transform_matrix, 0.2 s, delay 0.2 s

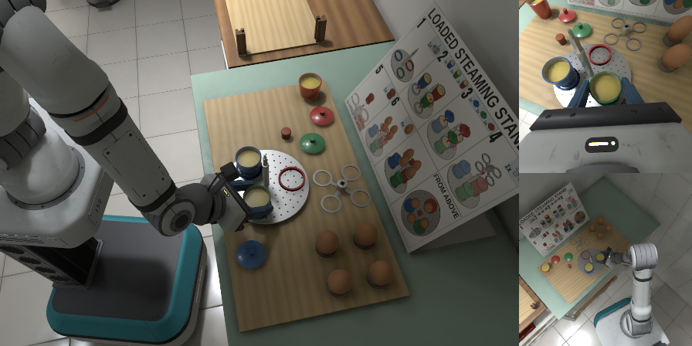R 514 -15 63, 57 48 -66, 64 -76 0, 59. Camera 581 -386 770, -8 52 -85, 100 9 -4
matrix: 0.506 0.644 0.574 0.514 0.428 -0.765 0.482 -0.015 0.749 0.002 -0.662 0.063; gripper: 0.059

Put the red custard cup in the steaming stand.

matrix: 0.506 0.645 0.572 0.514 0.429 -0.764 0.482 -0.015 0.748 0.001 -0.663 0.069; gripper: 0.070
